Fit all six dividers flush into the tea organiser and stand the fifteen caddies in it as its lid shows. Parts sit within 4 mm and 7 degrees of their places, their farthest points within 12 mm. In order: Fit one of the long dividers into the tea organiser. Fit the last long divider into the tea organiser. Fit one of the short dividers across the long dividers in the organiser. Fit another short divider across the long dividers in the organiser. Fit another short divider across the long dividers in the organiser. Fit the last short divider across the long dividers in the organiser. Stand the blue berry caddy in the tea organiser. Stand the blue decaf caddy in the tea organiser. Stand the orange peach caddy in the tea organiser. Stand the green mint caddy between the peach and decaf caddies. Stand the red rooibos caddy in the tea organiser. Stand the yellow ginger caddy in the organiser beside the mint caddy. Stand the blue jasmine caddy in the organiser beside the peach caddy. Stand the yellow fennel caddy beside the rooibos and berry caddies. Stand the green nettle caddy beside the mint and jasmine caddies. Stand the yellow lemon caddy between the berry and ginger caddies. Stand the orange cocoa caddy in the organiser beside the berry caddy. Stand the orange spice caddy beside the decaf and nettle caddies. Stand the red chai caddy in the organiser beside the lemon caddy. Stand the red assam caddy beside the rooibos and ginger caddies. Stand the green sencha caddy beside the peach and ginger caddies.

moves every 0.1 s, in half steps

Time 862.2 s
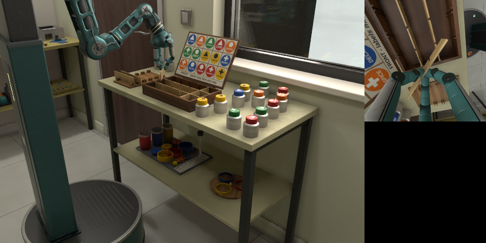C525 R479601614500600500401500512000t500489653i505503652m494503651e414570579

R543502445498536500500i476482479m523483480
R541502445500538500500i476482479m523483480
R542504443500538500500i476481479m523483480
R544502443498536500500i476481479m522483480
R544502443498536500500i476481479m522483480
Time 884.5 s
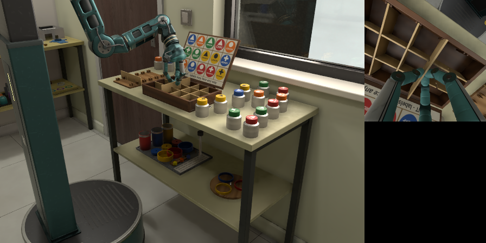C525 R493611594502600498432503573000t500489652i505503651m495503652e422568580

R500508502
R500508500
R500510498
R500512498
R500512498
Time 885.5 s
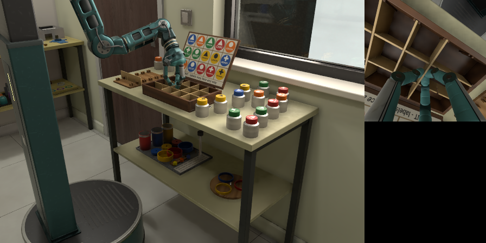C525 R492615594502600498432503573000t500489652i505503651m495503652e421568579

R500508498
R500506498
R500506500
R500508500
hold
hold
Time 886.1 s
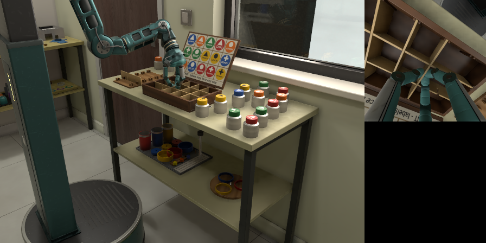C525 R492616594502600498432503573000t500489652i505503651m495503651e421568579

hold
R500504500t500513493i487492491m514492490
R500500500t500499500i499500500m501500500
Ri501500500m499500500
Rt500499500i501501500m499501500
Rt500499499i501501499m499501499
R500496500t500498499i502501499m498501499
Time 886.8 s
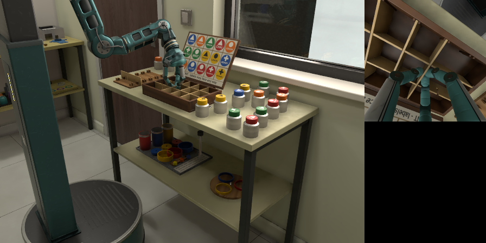C525 R492616594502600498432503573004t500486653i507504651m493504652e421568579

R493476507500494500500t500494499i508505500m491505500
R483458515500484500500t500494500i510505502m491505501
R461464531500470500500t500497500i507504502m494504501
R444480544500458500500t500501500
R432492554500448502500
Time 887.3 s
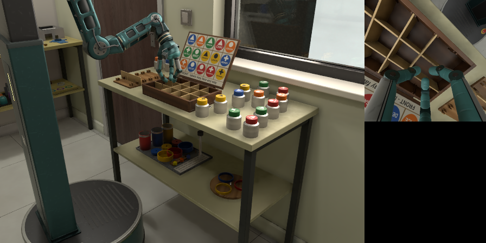C525 R485609600502600498419503558021t500480652i516509652m484509652e416569578

R430498558502444502500
R427500559502442502500
R427500559502442502500
R427498561502442502500
R427498561502444502500
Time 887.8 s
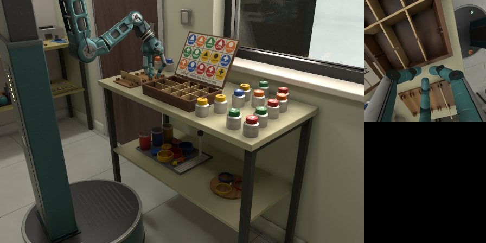C525 R468608614502600498401502514020t500482652i516509652m484509652e404571572

R427500559502444502500
R425500559502442502500
R427498559502442502500
R427500559502444502500
R432500558502446502500
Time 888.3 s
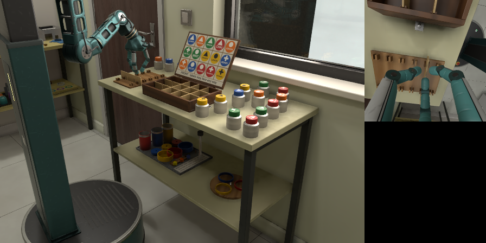C525 R446608632501600499410501457020t500482652i516509652m484509652e401571569

R437502553502450502500
R452506539502462502500
R468512526500474502500
R485510513
hold
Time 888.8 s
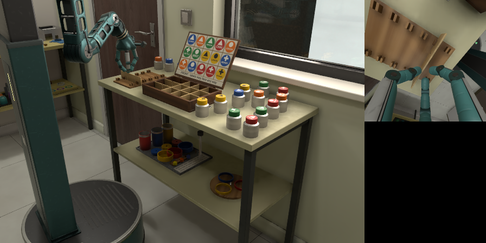C525 R435610641500600499427500432020t500482652i516509652m484509652e402571570

R500500500502500500500
hold
hold
hold
hold
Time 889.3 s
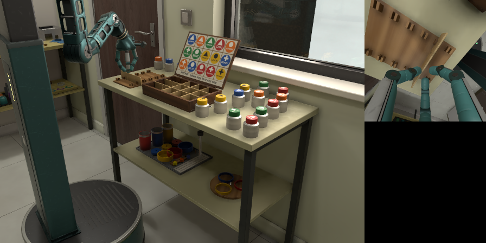C525 R435610641500600500427500432020t500482652i516509652m484509652e402571569

R510502490
R516502483
R513502486
R505504495
R500510500
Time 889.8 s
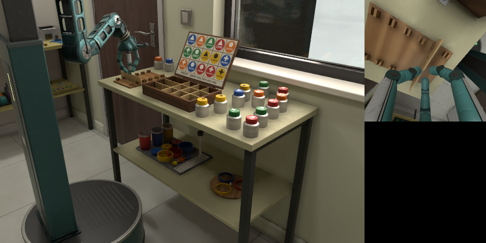C525 R437610639500600500427500432020t500482652i516509652m484509652e401571568

R500514502
R500518500
R500520500
R500516500
R500508500
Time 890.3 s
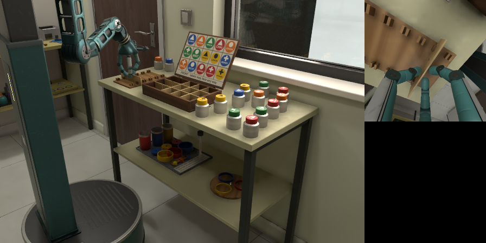C525 R437615639500600500427500432020t500482652i516509652m484509652e401571567

hold
hold
R500502500t500502500i498499500m502499500
Rt500504500i496498500m504498500
R500502500t500504500
Rt500504500i496498500m504498500
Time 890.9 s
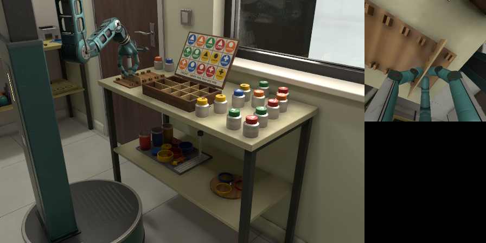C525 R437615639500600500427500432013t500486652i513507652m487507652e400571566

Rt500504500i496498500m504498500
Rt500504500i496498500m504498500
Rt500500501i496497500m505497500
Rt500499500i499500500m505497500
Rm506497499
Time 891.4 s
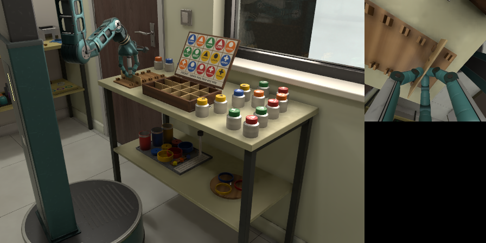C525 R437615639500600500427500432006t500486653i509505653m492505653e401571567

Rt500507497i493496496m507496496
Rt500516492i483490489m516491488
Rt500524487i474485480m525486479
R500498500t500524485i474485478m526485477
R500496500i475485479
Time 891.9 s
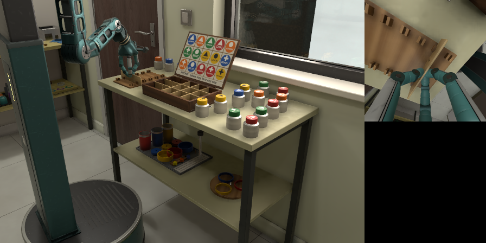C525 R437615639500600500427500432000t500489652i506503651m495503652e400571567

R500492500
R500486500t500523486m525486479
R500470500
R500454498
R507438493500508500500
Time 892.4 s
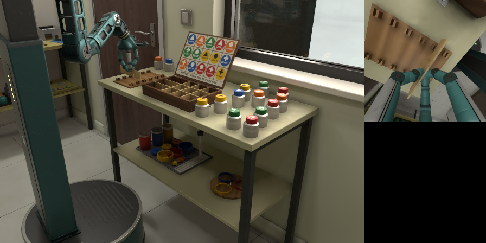C525 R437607638500600500426500432000t500489652i506503651m495503652e401571568

R517434487500516500500
R531454478500530500500
R545480468498544502500
R554496462498554502500
R557502458500556500500
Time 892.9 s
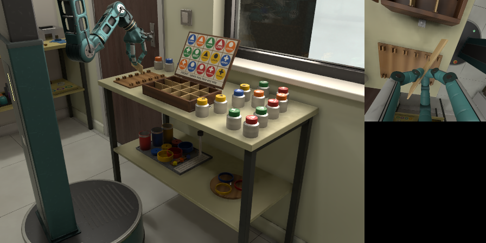C525 R448599631499600500407500463000t500489652i506503651m495503652e403571572

R558506454500558498500
R560506455498558498500
R559504457498558500500
R559504459498556500500
R557504456498556500500
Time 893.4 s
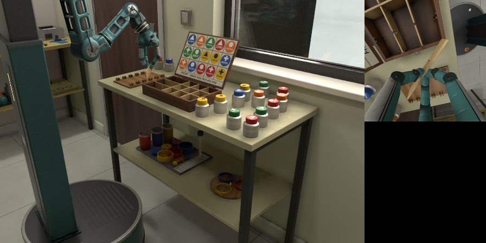C525 R463601619500600500401500515000t500489652i506503651m495503652e407571576

R559504457498558500500
R559504457500558498500
R557504456500558498500
R555504460498554500500
R550506465498548500500
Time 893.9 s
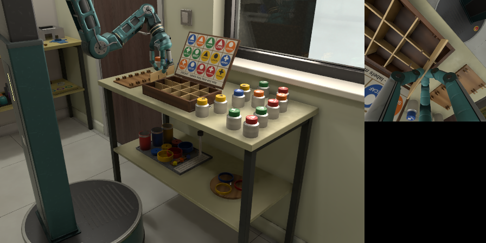C525 R479602608500600500422500562000t500489652i506503651m495503652e416569581

R538510473498536500500
R522514482498522500500
R510510492500510500500
Rt500524485m525487480
R500500500500500498500
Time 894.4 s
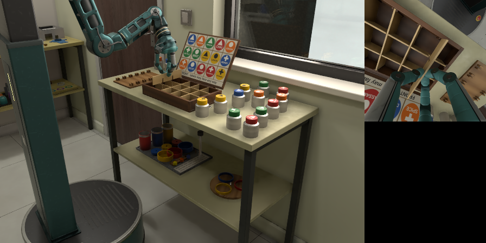C525 R483604604500600500432500573000t500489652i506503651m495503652e420568582

hold
hold
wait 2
R500504502496500499500
R500506502494500499500
R500506502
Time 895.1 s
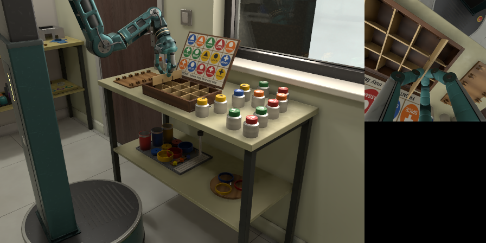C525 R483605605501600498432502573000t500489652i506503651m495503652e420568582

R500504500
R500506500
R500506500
R500504500m524487481
R500502500
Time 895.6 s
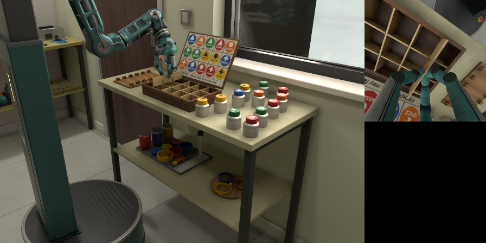C525 R483606605501600498432502573000t500489652i506503651m495503652e419568582

R498502500
R498502500
hold
R500500498
R502502498
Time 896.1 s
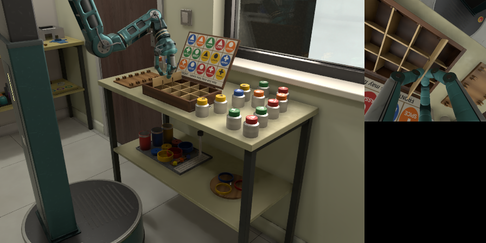C525 R483607605501600498432502573000t500489652i506503651m495503652e419568582

hold
hold
R500500502t500523486m526485478
hold
R498502502
R498502500
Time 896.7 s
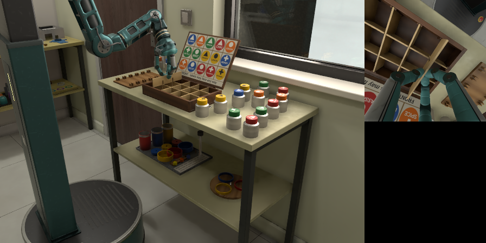C525 R483607605501600498432502573000t500489652i506503651m495503651e419568582

R500502498
R502502498
hold
R502504500
R500506500
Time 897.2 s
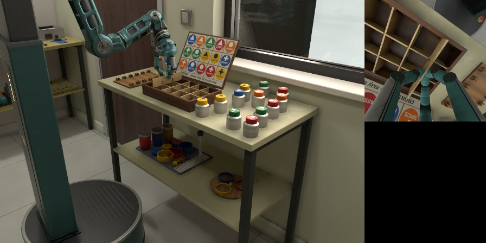C525 R483607605501600498432502573000t500489652i506503651m495503651e419568582

R500508500
R500508500
hold
hold
hold
R500504500
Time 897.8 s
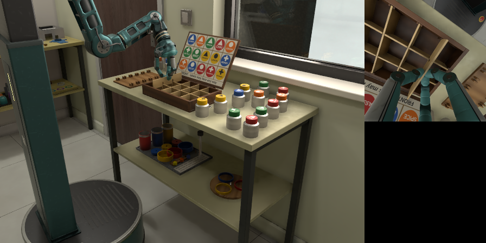C525 R483608605501600498432502573000t500489652i506503651m495503651e419568582

R500506500500500498500
R498508500
R498508500
R498508500
R498508498
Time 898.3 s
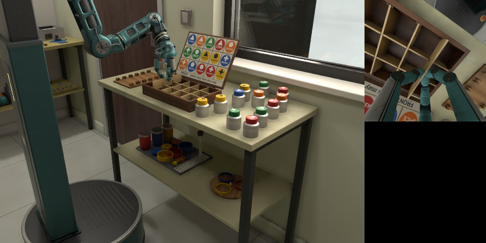C525 R483610605502600498432503573000t500489652i506503651m495503651e418569581

R500508498
R502508500
R502508500
R500506502
R500506502
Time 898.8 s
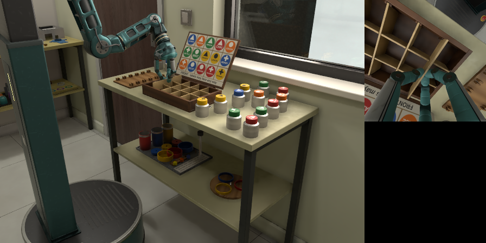C525 R483611605502600498432503573000t500489652i506503651m495503651e418569581

R498508502
R498508500
R498508498
R501510496
R500512498
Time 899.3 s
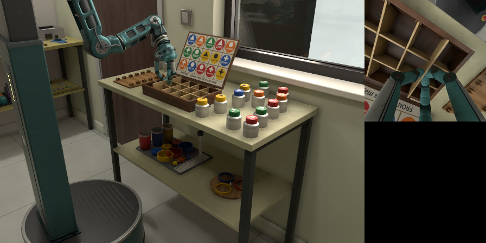C525 R483612605502600498432503573000t500489652i506503651m495503651e417569581

R500512498
R500512500
R500510502
R498508502
R498508500
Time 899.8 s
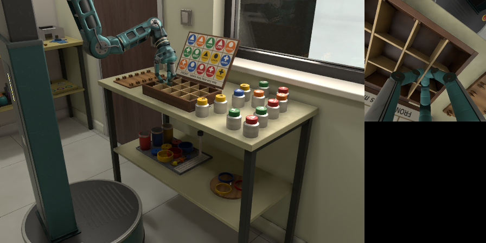C525 R483615605502600498432503573000t500489652i506503651m495503651e417569581

R500506498
R500506498
R500506500
R500508500
hold
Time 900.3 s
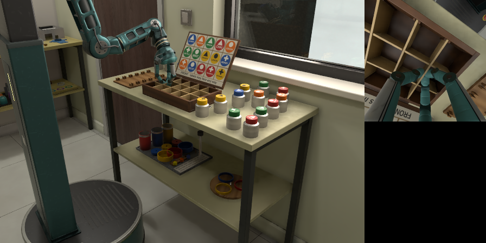C525 R483616605502600498432503573000t500489652i506503651m495503651e417569580

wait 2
R500504500t500512493i487492491m514492490
R500500500t500499500i499500500m501500500
Ri501500500m499500500
Rt500499500i501501500m499501500
Rt500499499i502501499m499501499
R500496500t500498499m498501499
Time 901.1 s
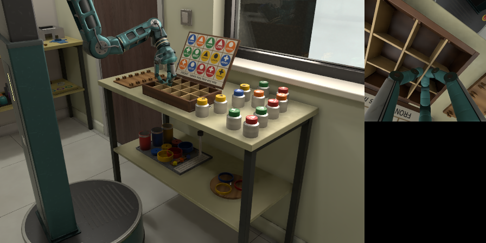C525 R483616605502600498432503573004t500486653i507504651m493504652e417569580

R500472502500498500500t500492500i510506501m489506500
R496444509500496500500t500486500i517510502m484509501
R485438536500488500500t500483500i518511502m482510501
R471446564500480500500t500490500i512507501
R464460581500474502500
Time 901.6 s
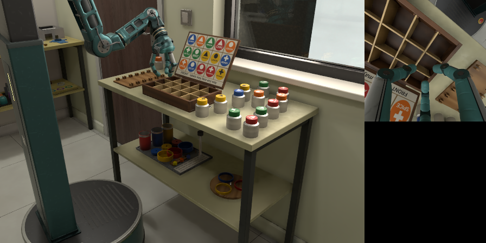C525 R480604612502600498426503567044t500468652i525515652m475515652e418568584

R464472589500470502500
R472482590500468502500
R480486590500468502500
R493490588500466502500
R503494586499466504500
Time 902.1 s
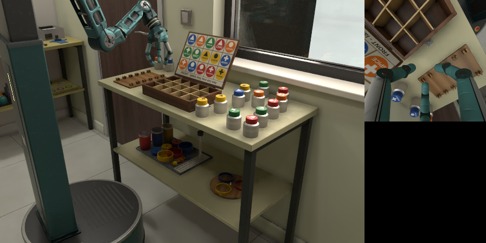C525 R473599635502600497410503543047t500468652i527516652m472516652e420565595

R513498580499466504500
R521500578500466502500
R529502573500466502500
R531504569500466502500
R534504564500468500500
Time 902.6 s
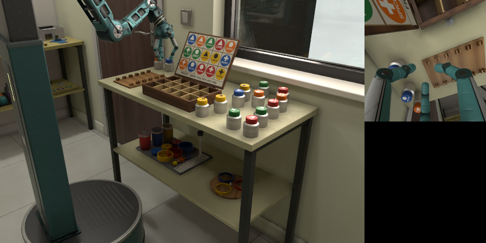C525 R479599656500600495401500512047t500468652i527516652m472516652e426558607

R536504558500470500500
R537506548500472500500
R539508542500474498500
R540508536502474498500
R539508528502474498500
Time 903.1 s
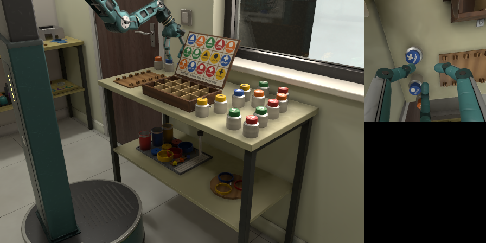C525 R489601669501600495401500486047t500468652i527516652m472516652e433550615

R543508510504476499500
R542510494506478501500
R531514479507484504500
R520518473507490504500
R508514481
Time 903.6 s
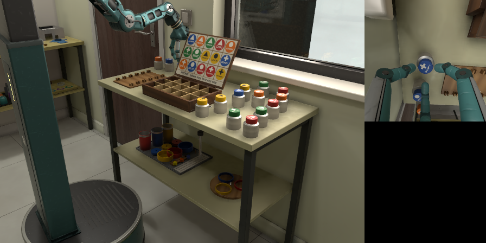C525 R498604667500600499405500469047t500468652i527516652m472516652e438550612

R502504492
hold
hold
hold
R502522500t500503500i498499500m502499500
